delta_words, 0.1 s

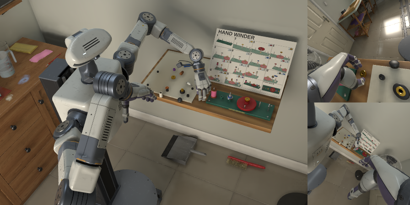R -127 728 722, -1 100 0, 53 0 85, 96, tips 15 -12 123, 21 106 124, 4 106 125, -13 107 122, -28 104 102. L 148 1151 1206, 0 100 0, -21 0 98, 33, tips 15 -23 124, 24 -71 125, 7 -71 125, -10 -40 66, -21 -39 60. Base. Camera 1186, -6 70 71, 100 9 0

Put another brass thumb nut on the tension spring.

R right 0 L down 2 open 1t500500500i500500500m500501500r500500500l499500500 B500500500
